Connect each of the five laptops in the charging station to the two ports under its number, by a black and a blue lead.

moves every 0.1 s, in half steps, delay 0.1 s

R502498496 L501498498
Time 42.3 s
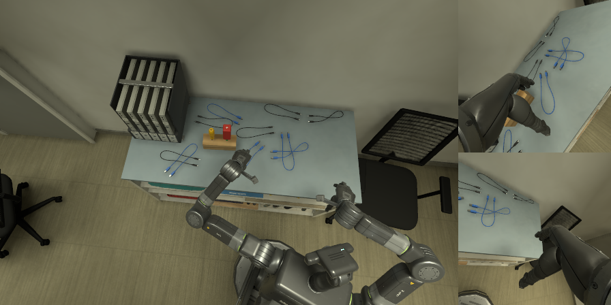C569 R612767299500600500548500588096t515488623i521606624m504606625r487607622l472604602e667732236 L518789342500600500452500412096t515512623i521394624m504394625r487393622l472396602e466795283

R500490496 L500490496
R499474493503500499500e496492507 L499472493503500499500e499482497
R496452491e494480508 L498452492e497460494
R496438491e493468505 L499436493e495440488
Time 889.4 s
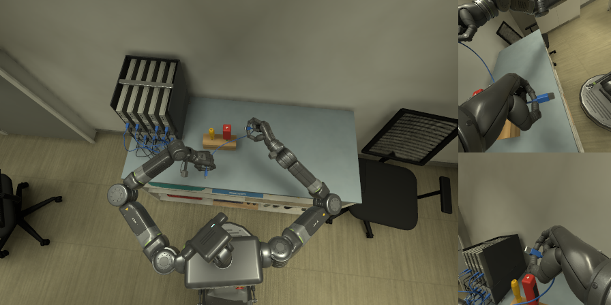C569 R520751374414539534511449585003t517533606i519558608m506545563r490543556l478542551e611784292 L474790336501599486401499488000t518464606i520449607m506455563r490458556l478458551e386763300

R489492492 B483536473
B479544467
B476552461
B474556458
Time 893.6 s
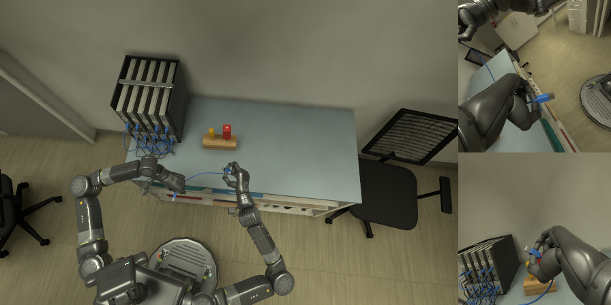C569 R497750326434539564542448575003t518533606i519558608m506545563r490543556l478542551e552784218 L440790309496599487403500526000t518464606i520449607m506455563r490458556l478458551e347763309

hold
hold
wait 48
R481510506491500509500 L485500510493488501500
R462524516481502519500 L472504523484474500500
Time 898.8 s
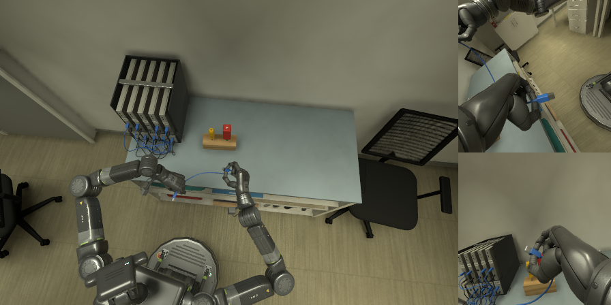C569 R495752327433539563544453576003t518533606i519558608m506545563r490543556l478542551e552784218 L439790310496599484402500522000t518464606i520449607m506455563r490458556l478458551e346763308

R435542529465502531500 L452510538474458502500
R418554538457502538500 L441512548469448504500
R408562544451502544500 L433514553464440503500
R407566543450504546500e447524583 L431514554462438503500
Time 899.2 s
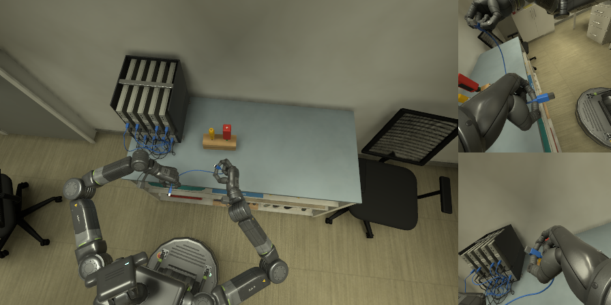C569 R482761333425537555552483584003t518533606i519558608m506545563r490543556l478542551e545789231 L430792318502594466400500492000t518464606i520449607m506455563r490458556l478458551e335766305

R407566543450504546500 L431516552462438503500e439508470
R408564541450504546500 L431516552463440505500e444504468
R408566541450502546500i501494496 L432514550463440505500e449504468
R408564541450502546500 L431514552464438503500e453506468
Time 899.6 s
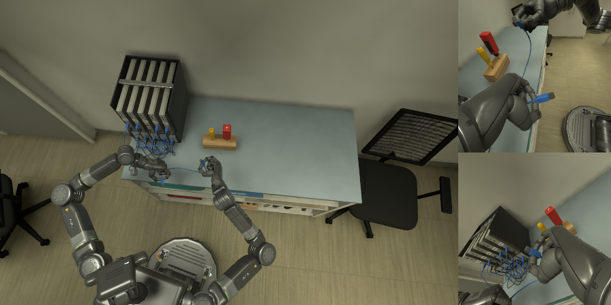C569 R462775342414527544551532580003t518533606i519558608m506545563r490543556l478542551e533794246 L416795328521582446414489450000t518464606i520449607m506455563r490458556l478458551e324768299

R408570541449502545500 L432516550462438503500e454508467
R408566541448504547500 L433514548462440503500e461506470
R409566540449504548500 L434516547462440503500e462504469
R410568541450504546500 L434516547462440503500
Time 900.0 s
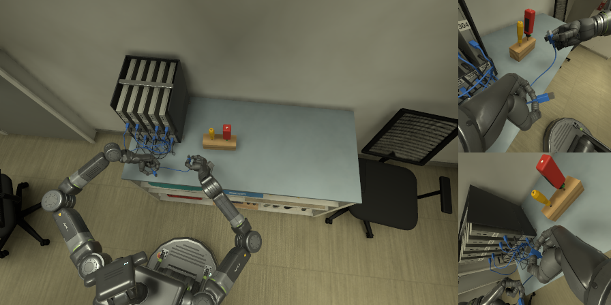C569 R443788350409513539536571561003t518533606i519558608m506545563r490543556l478542551e518799257 L404799338543567440440471425000t518464606i520449607m506455563r490458556l478458551e316769292

R411566539451502544500 L434514547463440501500
R415562536454502543500t500505498i501493496 L433516546462440500500
R429552530461502538500t500504498i501494496 L433516544462438498500
R448538520472504528500i501493496 L434514542462438498500
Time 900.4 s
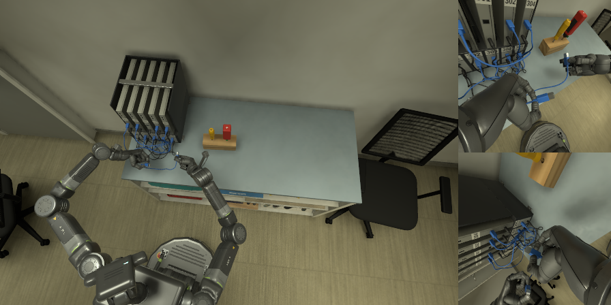C569 R429798357407501538517590539003t518533606i519558608m506545563r490543556l478542551e502804263 L393801346564554445468454417000t518464606i520449607m506455563r490458556l478458551e310770287

R473518508484502514500t500506497i501492495 L435514540462438498500
R490506502t500504498i501494496 L435514540462440498500
L438514539462440498500
L438512539463440496500
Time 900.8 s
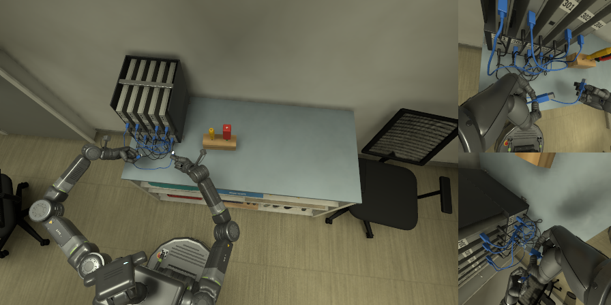C569 R425801359408498539511594532003t518533606i518558608m506545563r490543556l478542551e498805264 L381804355584541463500434425000t518464606i520449607m506455563r490458556l478458551e306770282

L438512539462438495500e488492484
R502496496 L438512539462438495500
L441512539462438495500
L441512539463438496500
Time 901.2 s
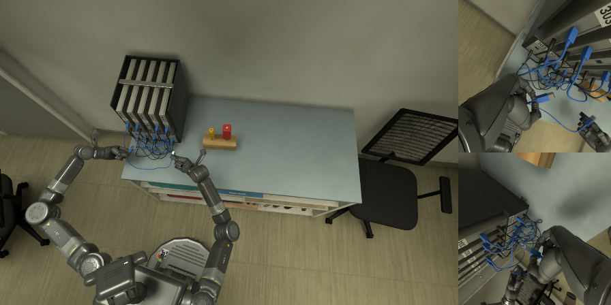C569 R425801358408498539511594532003t518533606i518558608m506545563r490543556l478542551e498805264 L370806365594532491524417449000t518464606i520449607m506455563r490458556l478458551e304769280

L442512537464440495500
L442512537464440495500
L447516540463438494500
L460524540466442496500
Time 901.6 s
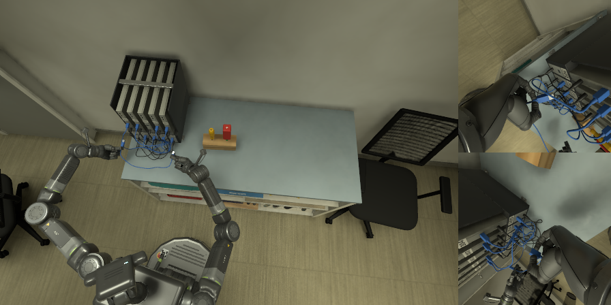C569 R425801358408498539512594532003t518533606i518558608m506545563r490543556l478542551e498805264 L358809373593530522534408483000t518464606i520449607m506455563r490458556l478458551e305769281

L487538541472456497500
L511552538482470500500
L533558531491484500500e536510539
L541556524e535512537
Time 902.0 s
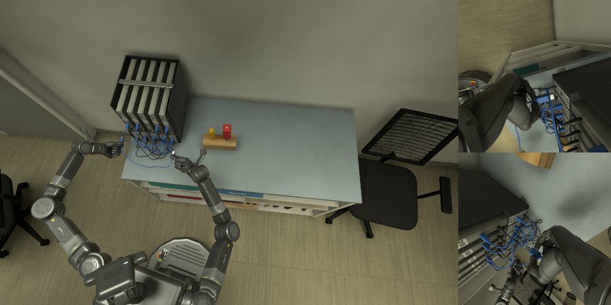C569 R426801359408498539512594532003t518533606i518558608m506545563r490543556l478542551e498805264 L359820382586533538534406504000t518464606i520449607m506455563r490458556l478458551e310770287

L542546518
L541536513
L537522506
L536510501
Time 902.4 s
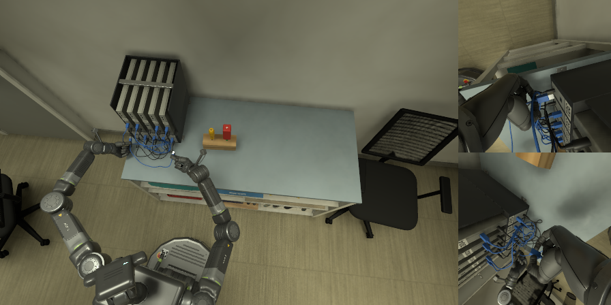C569 R426801359408498539512594532003t518533606i518558608m506545563r490543556l478542551e498804264 L366827385586533538534406504000t518464606i520449607m506455563r490458556l478458551e315773291

L530504498
L524500497
L515498497
hold
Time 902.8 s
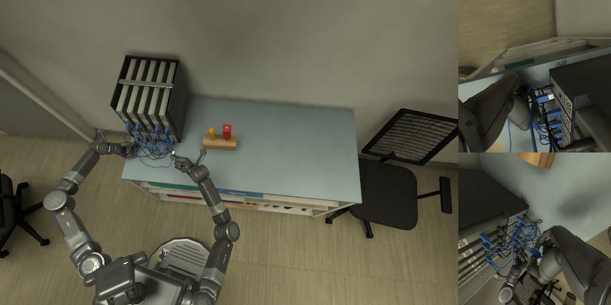C569 R426801358408498539512594532003t518533606i518558608m506545563r490543556l478542551e498804264 L370828385586533539534406504000t518464606i520449607m506455563r490458556l478458551e316773292

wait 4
R504498497 L502496496
R505496498 L504496497
hold
R504496497 L504496497
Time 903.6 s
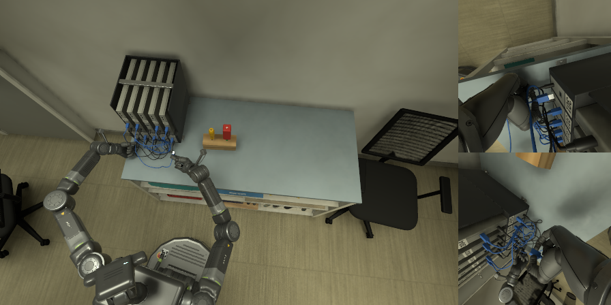C569 R426801359408498539511594532003t518533606i518558608m506545563r490543556l478542551e499804264 L371828385586533539534406504000t518464606i520449607m506455563r490458556l478458551e316773292

hold
hold
L502496501502502501500
L503496506502504501500
L504496509
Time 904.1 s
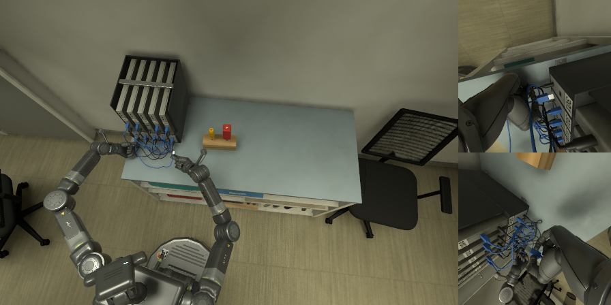C569 R426800358408498539512594532003t518533606i518558608m506545563r490543556l478542551e499804264 L371828386586533538534406503000t518464606i520449607m506455563r490458556l478458551e317773293

L505496512502502501500
L503496511
L502498508
L500498504
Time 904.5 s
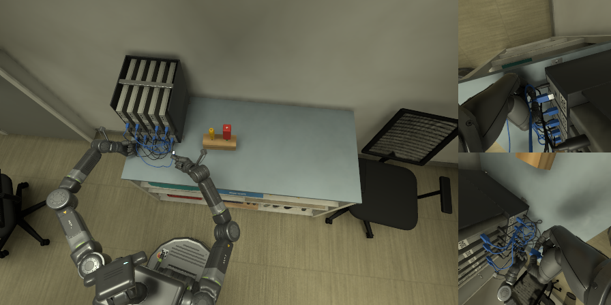C569 R426800359408498539512594532003t518533606i518558608m506545563r490543556l478542551e499804264 L372828388587533537535406502000t518464606i520449607m506455563r490458556l478458551e319774295

L501496503
L501494503
L499492502
L497490501
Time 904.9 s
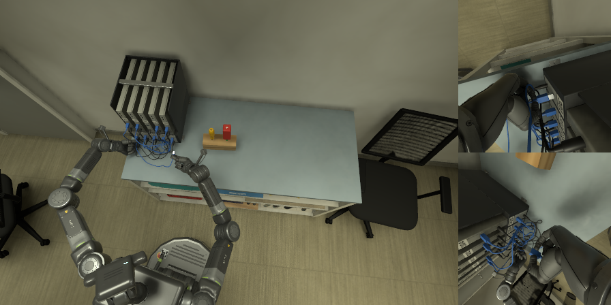C569 R426800359408498539512594532003t518533606i518558608m506545563r490543556l478542551e499804264 L371828389587533537535406502000t518464606i520449607m506455563r490458556l478458551e320774295

L496490503
L497490505
L498490508
L498490508
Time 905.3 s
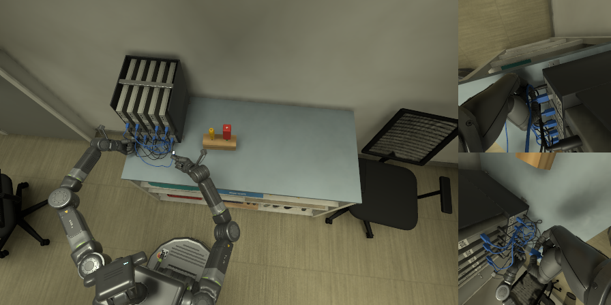C569 R426800358408498539512594532003t518533606i518558608m506545563r490543556l478542551e499804264 L371827389587533537535406503000t518464606i520449607m506455563r490458556l478458551e320774296

hold
hold
hold
hold
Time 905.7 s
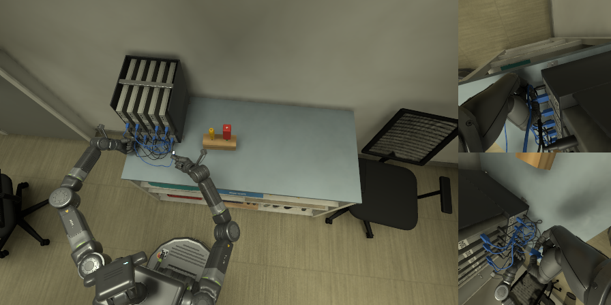C569 R426800359408498539511594532003t518533606i518558608m506545563r490543556l478542551e499804264 L370826390587533537535406503000t518464606i520449607m506455563r490458556l478458551e321773296

L502494508
L504494514
L504494518
L504494518
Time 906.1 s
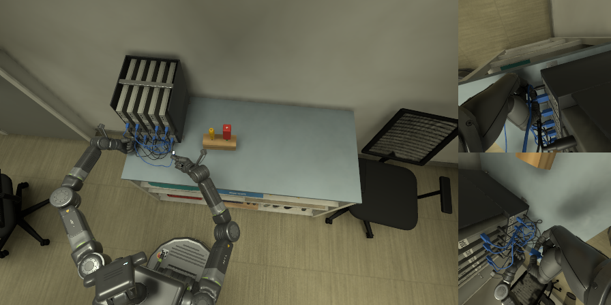C569 R426800358408498539512594532003t518533606i518558608m506545563r490543556l478542551e499804264 L371826391587533537535406503000t518464605i520449607m506455563r490458556l478458551e322774297

L502494517
hold
L502494510
Rt499504498i501494497 L500496504
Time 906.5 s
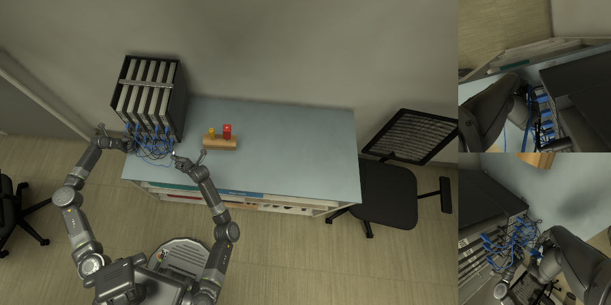C569 R426800358408498539511594532003t518533606i518558608m506545563r490543556l478542551e498804264 L371826392587533537535406503000t518464605i520449607m506455563r490458556l478458551e323774298

L498496499
L498496495
L498496495
hold
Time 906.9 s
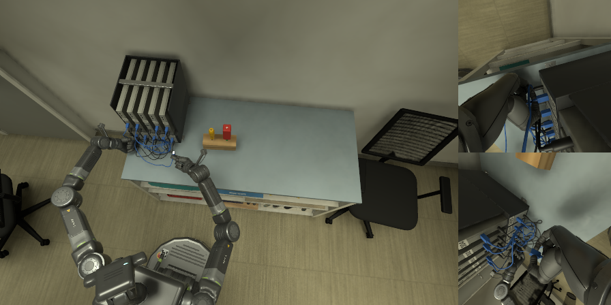C569 R426801359408498539511594532003t517533606i518558608m506545563r490543556l478542551e498804264 L371826391587533537535406502000t518464605i520449607m506455563r490458556l478458551e322774297

hold
R482484486502498508500 Lt501491496i501509495m500500501r500499500
R460468477505494516500 Lt500499500i499498499m500501505r500500503l501502502
R430448465509490525500 Lt499508501i498485501m500502508r500502508l500501505
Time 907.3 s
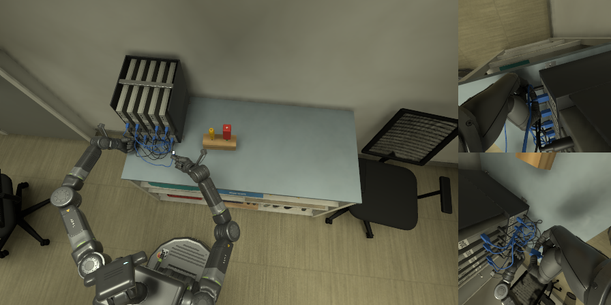C569 R423798357407493537507594533003t517533606i518558608m506545563r490543556l478542551e498806264 L370826391587533537535406502000t518464606i520449607m506455564r490458557l478459551e322774297

R415434459512488529500e470514502 Lt500510501i498481501m500500506l500502505
R423440461510490528500e478506504 Lt500513502i498483500m500500504r500501503l500501504
R442452469507492522500e490496506 Lt500508501i498489499m500500505r500500502l500500502
R471474482t500505497i501493496e497494505 Lt499504499r500500502l501500502
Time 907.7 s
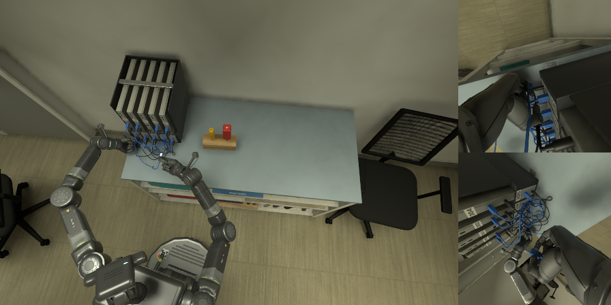C569 R408787350408476530489591539003t517533606i518558608m506545563r490543556l478542551e494807264 L370826391587533537535406502019t517476607i517429607m506456571r490460563l478461557e322774297

R489488492502498505500t500504498i501494497e498496504 Lt500500499i499500500
R500496496 Lt500498499i500500501r500500502l501501502
Lt500494499i500505499m500500499r500500499l500500501
Lt500491497i501508497m500500497r500500497l500499498
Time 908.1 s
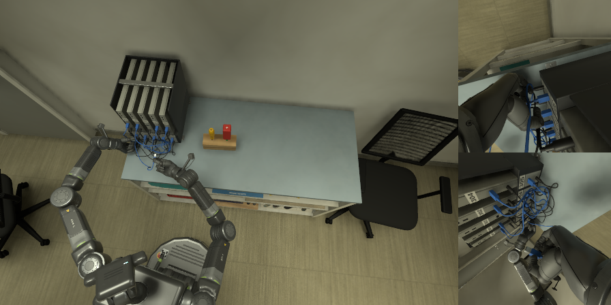C569 R407786349408473529486591539003t517533606i518558608m506545563r490543556l478542551e494807264 L370826391587533537535406502019t517476606i517428608m506457574r490460566l479461559e322774297

Lt501490497i502510497l501500497
Lt500505501i500498501m500500501r500500502l500500501
Lt500509503i499495503r500500502l500500502
Lr500500502l500500502
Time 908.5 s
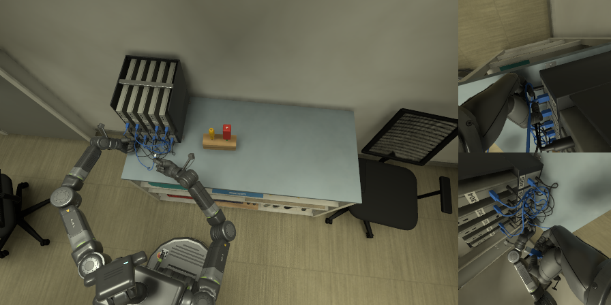C569 R407786349408473529486591539003t517533606i518558608m506545563r490543556l478542551e494807264 L370826391587533537535406502014t517474606i518432607m506457573r490460565l479461558e322774297

Lt499503501r500500501l500500501
L503496499
L501496498t500499500
L494494494m499499501
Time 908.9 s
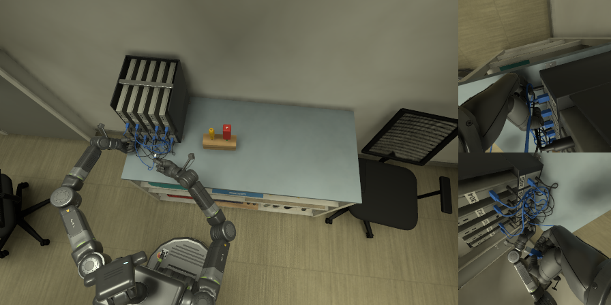C569 R407786349408473529486591539003t517533606i518558608m506545563r490543556l478542551e494807264 L370826391587533537535406502018t517476607i517430608m506457574r490460566l478461559e322774297

L483490489
L465480477502502501500e473486479
L451472460507506504500
L453464432516518508500m501500500
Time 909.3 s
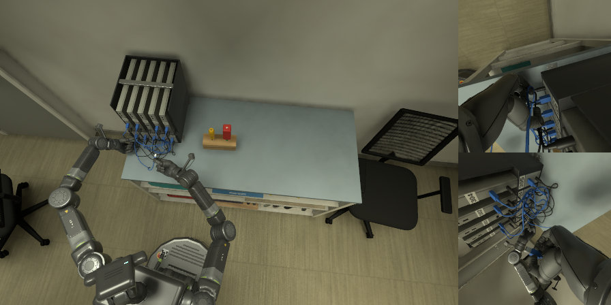C569 R407786349408473529486591539003t517533606i518558608m506545563r490543556l478542551e494807264 L365824388587533537535406500018t517476607i517430608m506456575r490460566l478461559e317772293

L469462406526530514500
L492452392531534510500
L516444389530532500500
L546434397523526478500
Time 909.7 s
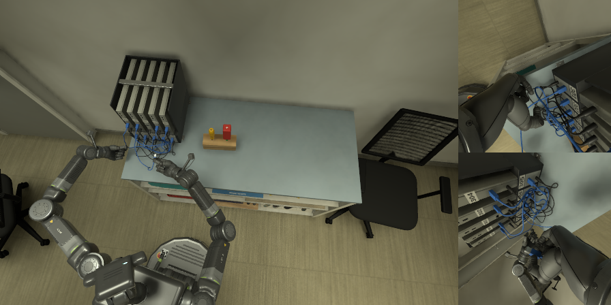C569 R407786349408473529486591539003t517533606i518558608m506545563r490543556l478542551e494807264 L362816369591532526538411477018t517476607i517430608m507456575r490460566l478461559e301770276

L569428410515518460500
L584424420508512447500
L590422425503508443500
L591424431502506445500
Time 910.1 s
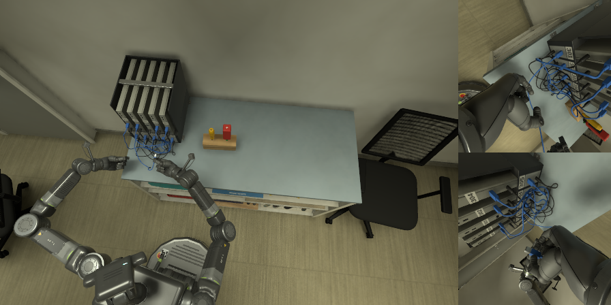C569 R407786349408473529486591539003t517533606i518558608m506545563r490543556l478542551e494807264 L376801353598503518509406467018t517476607i517430608m507456575r490460566l478461559e295769265

L594432439502506449500
L595450453502504462500
L594470469501504478500
L585484482499502488500
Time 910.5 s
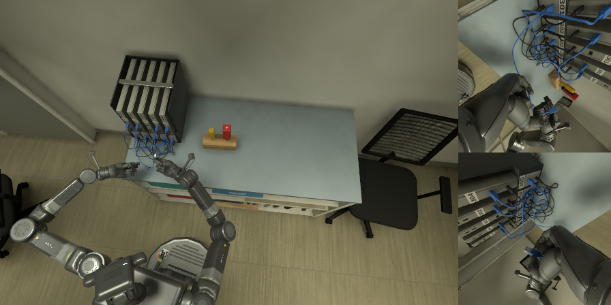C569 R407786349408473529486591539003t517533606i518558608m506545563r490543556l478542551e494807264 L391790344596478516484407466018t517476607i517430608m507456575r490460566l478461559e295770265

L569492489
L541496495
hold
hold
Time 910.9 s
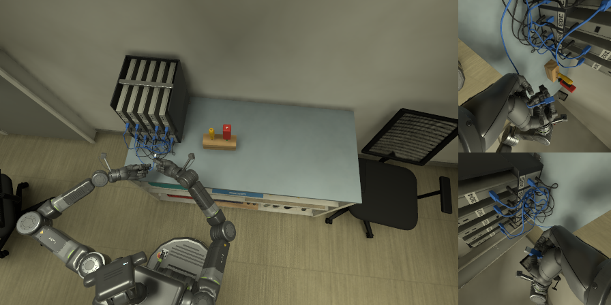C569 R407786349408473529486591539003t517533606i518558608m506545563r490543556l478542551e494807264 L403789342596475516481408467018t517476607i517430608m507456575r490460566l478461559e298771270

hold
hold
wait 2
L504498497
hold
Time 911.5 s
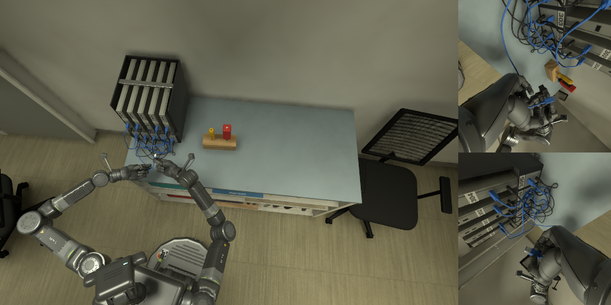C569 R407786349408473529486591539003t517533606i518558608m506545563r490543556l478542551e494807264 L403790342596475515481408467018t517476607i517430608m507456575r490460566l478461559e298771270

hold
hold
L523494499502494508500e506488514
L545486501503488515500e516478529
L551480502504488514500e523474537
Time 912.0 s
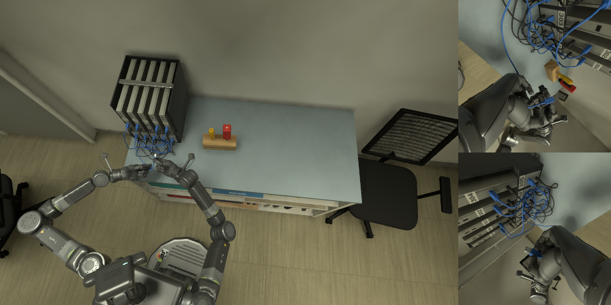C569 R407786349408473529486591539003t517533606i518558608m506545563r490543556l478542551e494807264 L406789343596479518486407465018t517476607i517430608m507456575r490460566l478461559e299769273

L541484504
L523492503
L513492500
Rt501505497i502493496 L508494498
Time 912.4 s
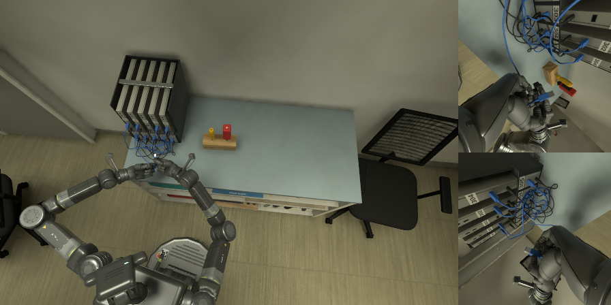C569 R408786350408473530486591539003t517533606i518558608m506545562r490543556l478542551e494807264 L411788344596482521491407464018t517476607i517431607m507456575r490460566l478461559e302766277

Rt501507496i502491495
Rt501508496i502490495 L508496498i500499501
Rt500509495i501489494
Rt501510494i502488493 Li500498501
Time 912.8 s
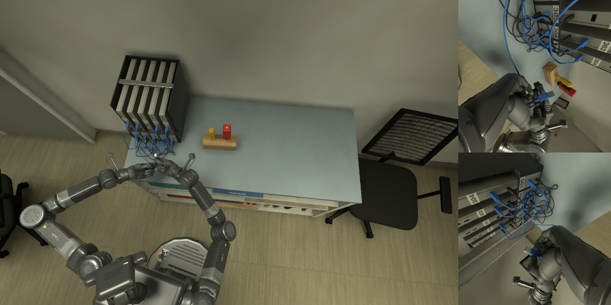C569 R408786350408474530487591540003t518533606i519558608m506544562r490543556l478542551e494807264 L412788344596482522491407464018t517476607i517431607m507456575r490460566l478461559e302766277

Rt501511494 Lt500495500i500504501
hold
hold
Li500504501
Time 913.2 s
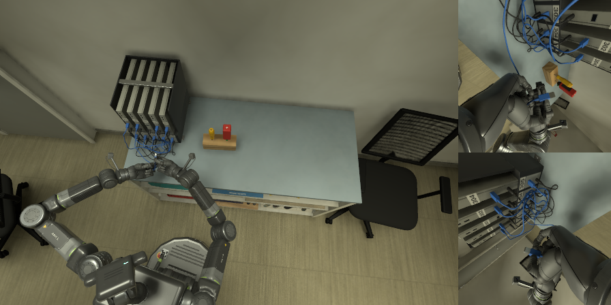C569 R408786349408474529487591539002t518534606i522558608m506544562r490543556l478542551e494807264 L412788344596482521491407464012t517472607i518435607m507456575r490460566l478461559e302766277

L504496497t500498500i500504501
Li500504501
Lt501497499i501505500
Lt501497499i501505500
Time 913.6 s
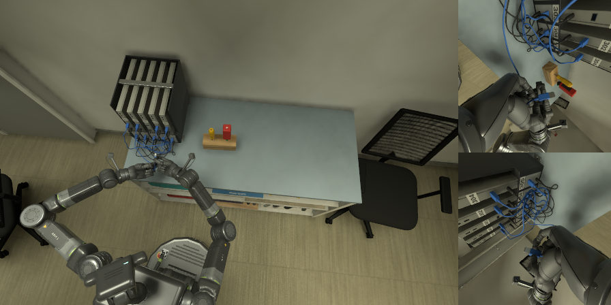C569 R408785349408474529486591539002t518534606i522558608m506544562r490543556l478542551e494807264 L412788344596482521491407464007t517470607i518439608m507456575r490460566l478461559e302766277

Lt500496500i500505500
Lt500497500i501505500
R497500496 Lt500497500i501505500
Lt500497500i501505500
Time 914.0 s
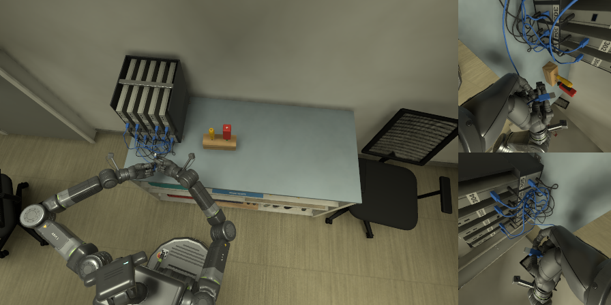C569 R408785349408473529486591540002t518534606i522558608m506544562r490543556l478542551e494807264 L412788344596482521491407464000t518465606i519444609m507456575r490460566l478461559e302766277

Lt500497500i500503499
Lt500497500i500500499
Lt500497500i500500499
Lt500496500
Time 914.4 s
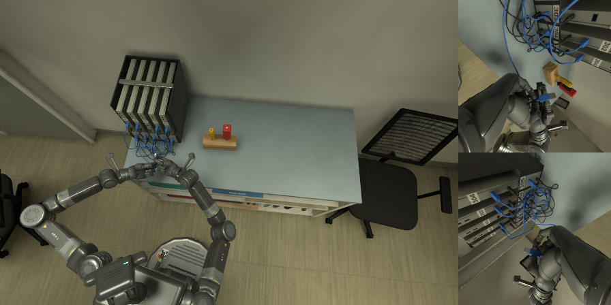C569 R408785350408474529486591539002t518534606i522558608m506544562r490543556l478542551e494807264 L412788344596482521491407464000t518461607i519444608m507456575r490460566l478461559e302766277

Rt502511494i499488492 Lt500496500
Lt500499499i500502499
Lt501495496i501507496m500501498r500500498l500500499
Lt501491494i502511494m500500497r500500497l501500497
Lt502489493i503512493
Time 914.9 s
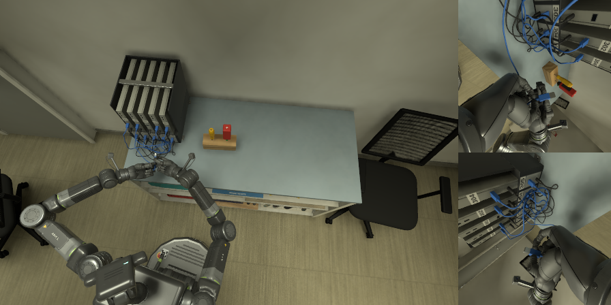C569 R408785349408474529486591539002t518534606i522558608m506544562r490543556l478542551e494807264 L412788344596482521491407464000t518460606i519444608m507456574r490460565l478461559e302766277

Lm500500497r500500497
Lm500500497r500500497l501500498
Lm500500497l500500498
Lm500500497r500500497l500500498
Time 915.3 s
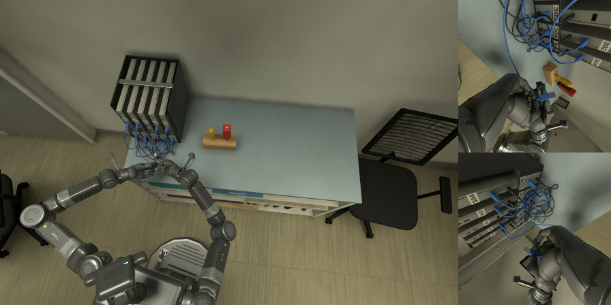C569 R408785350408474529486591539002t519534606i522558608m506544562r490543556l478542551e494807264 L412788344596482521491407464000t518460606i519445607m507456569r490460560l479461555e302766277

Li502511494l500500498
Rt503511495 Lt501493496i502507496m500500499r500500499l501500500
Lt500502499i500499499m500501503r500500502l500500503
Lt499509500i498493500m499500506r499499505
Lt499510501i498491501m499500506
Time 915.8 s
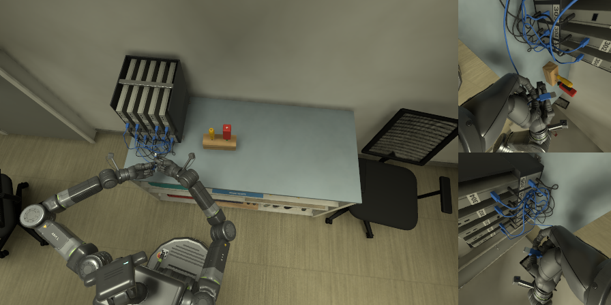C569 R408785350408474529486591539003t519534606i522558608m506544562r490543556l478542551e494807264 L412788344596482521491407464000t518461606i520444607m507456570r491460561l479461556e302766277

Lt499509501i498491501m500500505r500499503l500500502
Lt500504500i498493501m500500502r500500502l500500502
Lt500501500i498496501r500500502
Li498497501m500500499
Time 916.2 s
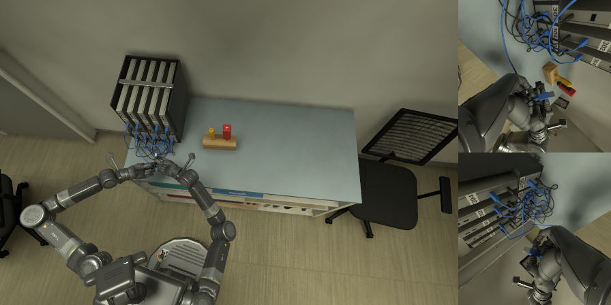C569 R408786350408474529487591539003t520534606i522558608m506545563r490543556l478542551e494807264 L412787344596482521491407464009t518470607i518435607m506456575r490459566l478461559e302766277

Lt500499500l501500501
Lr500500501
L509498496
L512498495i499499502r500501501
hold
L509496496
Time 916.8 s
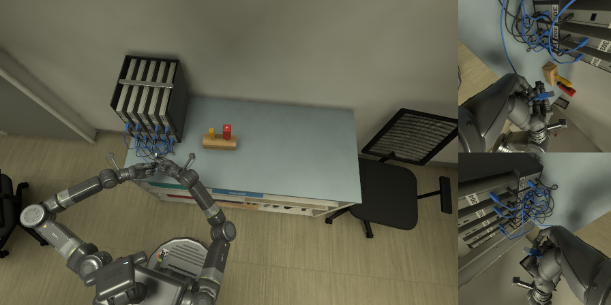C569 R408786350408474530487591539003t520534606i522558608m506545562r490543556l478542551e494807264 L412788344596482522491407464008t518469606i518436607m506456574r490460567l479461560e302766277

hold
Li499499502
hold
Lt500496500i500504501r500499499
Li501505500
Lt500496500i501505500
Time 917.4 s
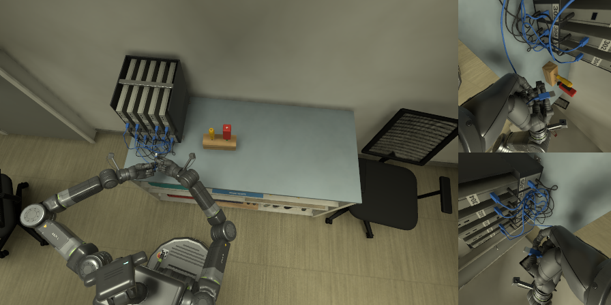C569 R408786350408474529487591540002t520534606i522558608m506544562r490543556l478542551e494807264 L413788344596482522491407464005t518468606i518438608m506457574r490460566l479461560e302766277

Li501505500
Lt500498500i500505500
Li500505500
Rt503511495i499487492 Lt500498500i501505500
